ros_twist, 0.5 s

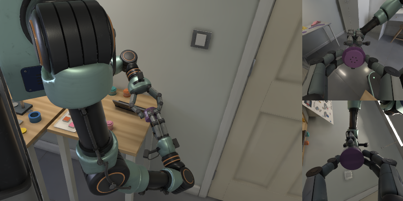R 359 -10 241, 2 90 43, -21 -41 89, 50, tips 0 -36 146, 12 30 147, -12 31 147. L 363 14 250, -1 -90 -43, -98 10 -19, 47, tips 0 36 145, 12 -28 146, -12 -27 146. Base. Camera 4 -591 804, 41 70 -58, 88 -46 7

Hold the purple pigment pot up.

right_twist: {linear: {x: 0.000, y: 0.000, z: 0.000}, angular: {x: 0.00, y: 0.00, z: 0.00}}
right_gripper: {position: 0.032}
right_thumb: {thumb_x: 0.000, thumb_y: 0.057, thumb_z: -0.023}
right_index: {index_x: 0.000, index_y: -0.048, index_z: -0.018}
right_middle: {middle_x: 0.000, middle_y: -0.051, middle_z: -0.016}
left_twist: {linear: {x: 0.002, y: 0.004, z: 0.002}, angular: {x: -0.01, y: -0.02, z: 0.00}}
left_gripper: {position: 0.054}
left_thumb: {thumb_x: 0.000, thumb_y: 0.074, thumb_z: 0.023}
left_index: {index_x: 0.000, index_y: -0.061, index_z: 0.019}
left_middle: {middle_x: 0.000, middle_y: -0.059, middle_z: 0.018}
cmd_vel: {linear: {x: 0.000, y: 0.000}, angular: {z: 0.000}}
